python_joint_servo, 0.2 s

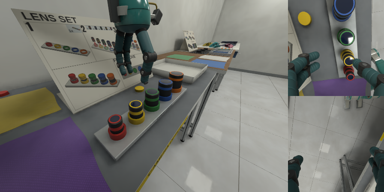R joints 82 83 -38 115 104 -108 -35, 412 -295 255, 1 0 -100, 0 100 0, 126, tips 0 -75 146, 12 74 147, -12 74 147. L joints 92 61 -67 119 -89 90 -43, 410 137 128, 1 0 -100, -53 -85 0, 64, tips 0 41 146, 12 -40 147, -12 -40 147. Torso joints 447. Base. Head 20 32. Camera 189 31 209, 80 29 -53, 34 -94 0
right.servo_j([1.433, 1.443, -0.659, 2.007, 1.819, -1.883, -0.605])
right.gripper.move(0.126)
right.move_thumb(0.000, -0.075, 0.146)
right.move_index(0.012, 0.074, 0.147)
right.move_middle(-0.012, 0.074, 0.147)
left.servo_j([1.614, 1.059, -1.166, 2.085, -1.559, 1.579, -0.749])
left.gripper.move(0.064)
left.move_thumb(0.000, 0.041, 0.146)
left.move_index(0.012, -0.040, 0.147)
left.move_middle(-0.012, -0.040, 0.147)
torso.move(0.447)
base.move(0.000, 0.000, 0.000)
head.move(0.348, 0.559)

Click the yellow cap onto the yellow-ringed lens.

left.servo_j([1.611, 1.063, -1.162, 2.022, -1.558, 1.581, -0.966])
left.gripper.move(0.065)
left.move_index(0.012, -0.041, 0.147)
head.move(0.346, 0.558)
